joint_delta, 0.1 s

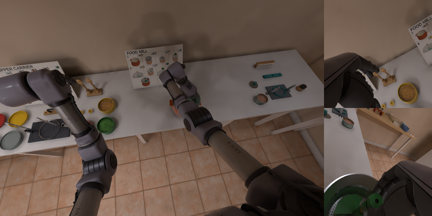R joints 47 -3 32 -25 -109 141, 550 -327 196, 1 0 -100, -77 -64 0, 24, tips 15 28 124, 22 67 125, 5 66 125, -12 43 55, -28 40 51. L joints 42 -6 102 -7 -106 -1, 602 236 462, 0 0 -100, -100 0 0, 96, tips 15 12 123, 26 -105 124, 5 -106 125, -16 -106 122, -40 -102 103. Torso joints 780. Base. Camera 216 -20 930, 38 -14 -92, -35 -94 0

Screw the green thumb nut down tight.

R538508436544498570485t502517495i499491498m500492497r500500500l500500500 L500500500501499500500 B500500500
